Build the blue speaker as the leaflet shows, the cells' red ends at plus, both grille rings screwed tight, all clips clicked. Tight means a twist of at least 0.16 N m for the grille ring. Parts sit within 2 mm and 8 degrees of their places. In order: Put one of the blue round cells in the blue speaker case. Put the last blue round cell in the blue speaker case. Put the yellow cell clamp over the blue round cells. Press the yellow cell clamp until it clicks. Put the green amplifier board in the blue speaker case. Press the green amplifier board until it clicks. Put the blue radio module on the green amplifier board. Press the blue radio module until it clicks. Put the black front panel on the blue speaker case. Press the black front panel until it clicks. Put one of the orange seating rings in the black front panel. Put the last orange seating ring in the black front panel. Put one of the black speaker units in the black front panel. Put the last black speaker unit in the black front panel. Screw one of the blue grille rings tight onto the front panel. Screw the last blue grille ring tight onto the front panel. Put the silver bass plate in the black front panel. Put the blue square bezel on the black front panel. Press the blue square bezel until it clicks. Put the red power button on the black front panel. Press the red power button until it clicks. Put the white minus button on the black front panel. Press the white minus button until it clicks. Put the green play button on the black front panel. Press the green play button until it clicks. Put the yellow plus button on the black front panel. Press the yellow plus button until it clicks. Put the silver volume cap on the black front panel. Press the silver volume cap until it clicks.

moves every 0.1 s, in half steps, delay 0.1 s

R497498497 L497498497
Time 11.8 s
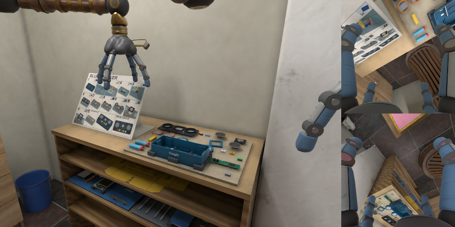C517 R575532304500600500405500530195t500390679i609500679m500609679r391500679e517461389 L452531452500600500595500470196t500610679i610500679m500390679r390500679e347455448

R489490507500502500500 L482498500
R479480522500508500500 L459498505
R462476546500514500500 L437498510
R446482569500520500500 L420498512
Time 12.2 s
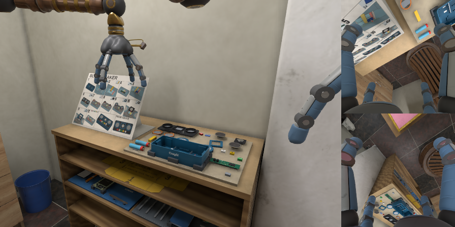C517 R571529309499600500407499536195t500390679i609500679m500609679r391500679e511460393 L445531453500600500595500470196t500610679i610500679m500390679r390500679e340454449

R437490580500524500500 L408498515
R434496583500526500500 L402498515
R435498582500526500500 L396498516
R437498583502526501500e393516542 L391498516
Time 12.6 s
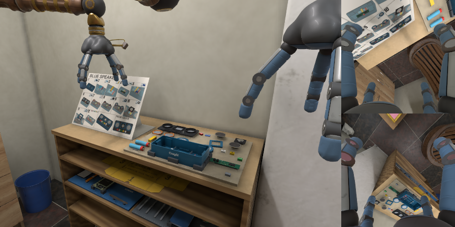C517 R556528328500600499416501554195t500390679i609500679m500609679r391500679e488461406 L423531457500600500595500470196t500610679i610500679m500390679r390500679e319453448

R437498583502526501500e386518538 L385500517
R435500582502524501500e384518531 L381500519
R434500583502524501500 L380498520
R436498584502526501500 L382498517
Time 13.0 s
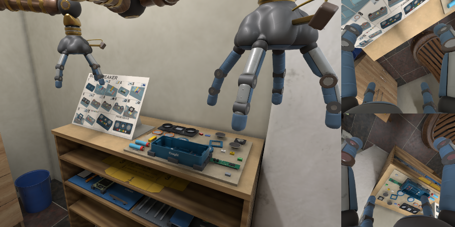C517 R544528344500600499427501568195t500390679i609500679m500609679r391500679e469464411 L400531461501600500595500470196t500610679i610500679m500390679r390500679e300453444

R436498584502526501500 L388500517
R437500583502524501500 L394500516
R440500583502524501500 L405498515
R440500583502526501500 L415498513
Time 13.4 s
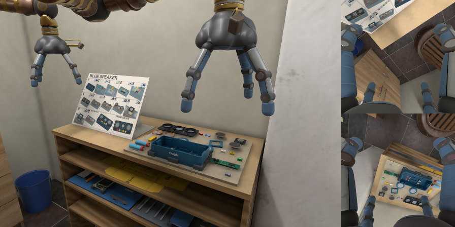C517 R528528366501600499444501583195t500390679i609500679m500609679r391500679e436467413 L373531466501600500595499470196t500610679i610500679m500390679r390500679e274452432

R440502583502526501500 L427498510
R441502581502524501500e404518481 L442498507
R441504581503524503500e413520477 L463498504
R442508579503524503500
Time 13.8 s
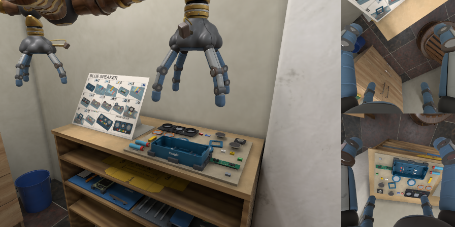C517 R514528385501600499462501592195t500390679i609500679m500609679r391500679e414471408 L359531468501600500595499470196t500610679i610500679m500390679r390500679e264452425

R452514564502520501500
R469520544502514501500
R484516523502508501500
R495506506
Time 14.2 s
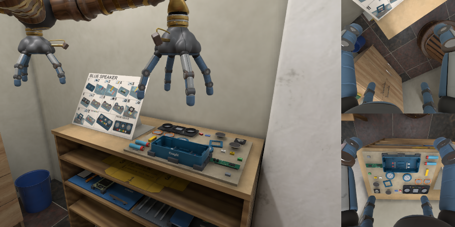C517 R505532397500600499473501596195t500390679i609500679m500609679r391500679e403474404 L359531468500600500595500470196t500610679i610500679m500390679r390500679e265452425

hold
hold
hold
hold
R502500494 L501498496
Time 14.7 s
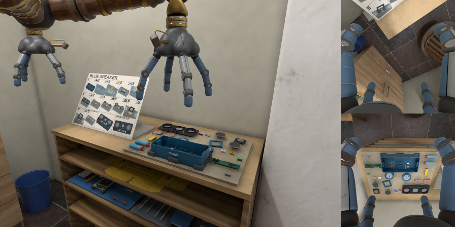C517 R505532397500600500473500596195t500390679i609500679m500609679r391500679e403474404 L359531468500600500595500470196t500610679i610500679m500390679r390500679e265452425

L502496494
R504498495
hold
hold
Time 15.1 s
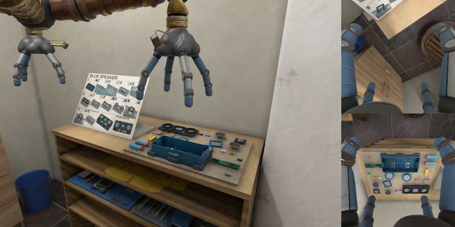C517 R505532397500600500473500596195t500390679i609500679m500609679r391500679e403473404 L359531468500600500595500470196t500610679i610500679m500390679r390500679e265452425

hold
Ri503500499r497500499
Ri513500494r487500494
Ri523500489r477500489
Ri526500486r474500486
Ri522500486r478500486
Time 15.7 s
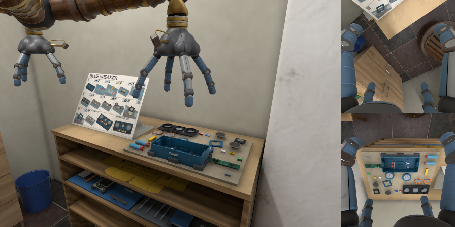C517 R505532397500600500473500596195t500390679i631500669m500609679r369500669e403473404 L359531468500600500595500470196t500610679i610500679m500390679r390500679e265452425

Ri515500489r485500489
hold
Ri504500496r496500496
Rt500501500
